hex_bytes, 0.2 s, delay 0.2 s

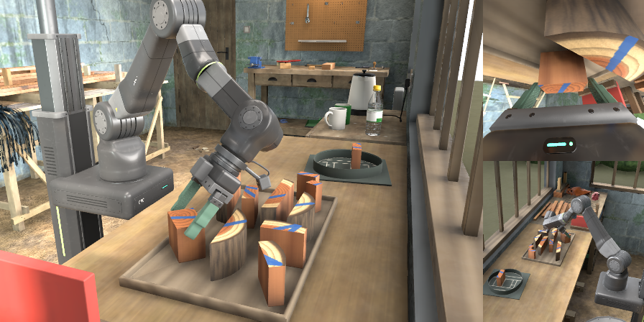R -107 329 700, -60 76 -24, 37 1 -93, 97. Base. Camera 402, 0 29 96, 100 0 0

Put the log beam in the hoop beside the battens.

8098028048008008001D8800800800
